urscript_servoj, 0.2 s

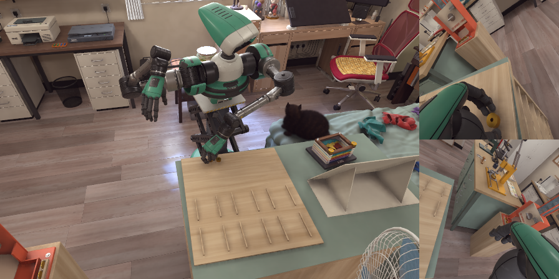R joints 130 102 -69 128 -100 115 -126, 327 -449 309, 0 0 -100, 76 -65 0, 96, tips 15 -12 123, 21 106 124, 4 106 125, -13 107 122, -28 104 102. L joints 106 -6 -105 80 94 -39 5, 413 -259 26, 1 1 -100, -15 99 1, 29, tips 15 -25 124, 24 -69 126, 6 -69 125, -10 -41 66, -21 -39 59. Torso joints 191. Base. Camera 1212 -638 925, -68 32 -66, 42 91 0
servoj([2.2700, 1.7772, -1.2127, 2.2268, -1.7422, 2.0044, -2.1974]) # right
rq_move(0) # right
set_thumb([0.015, -0.012, 0.123]) # right
set_index([0.021, 0.106, 0.124]) # right
set_middle([0.004, 0.106, 0.125]) # right
set_ring([-0.013, 0.107, 0.122]) # right
set_little([-0.028, 0.104, 0.102]) # right
servoj([1.8432, -0.1123, -1.8334, 1.3906, 1.6408, -0.6815, 0.0896]) # left
rq_move(177) # left
set_thumb([0.015, -0.025, 0.124]) # left
set_index([0.024, -0.069, 0.126]) # left
set_middle([0.006, -0.069, 0.125]) # left
set_ring([-0.010, -0.041, 0.066]) # left
set_little([-0.021, -0.039, 0.059]) # left
set_torso([0.191])
set_base([0.000, 0.000, 0.0000])

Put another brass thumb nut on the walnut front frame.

servoj([1.8440, -0.1119, -1.8334, 1.3916, 1.6407, -0.6813, 0.0906]) # left
rq_move(198) # left
set_thumb([0.015, -0.029, 0.124]) # left
set_index([0.024, -0.063, 0.126]) # left
set_middle([0.006, -0.064, 0.125]) # left
